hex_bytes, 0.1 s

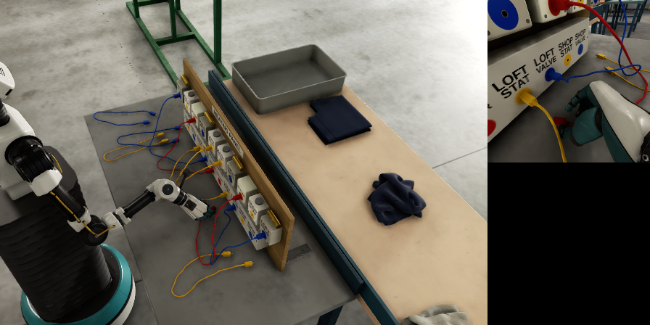R -81 1475 1137, 47 77 44, 67 0 -74, 15, tips 15 26 124, 16 68 126, 7 44 74, -10 40 66, -21 39 60. Base. Camera 1506, 3 72 69, 100 -4 0

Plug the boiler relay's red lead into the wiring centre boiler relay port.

7FC7F683281A8017E1D74800800800800800800800800800800800800800800800800800800
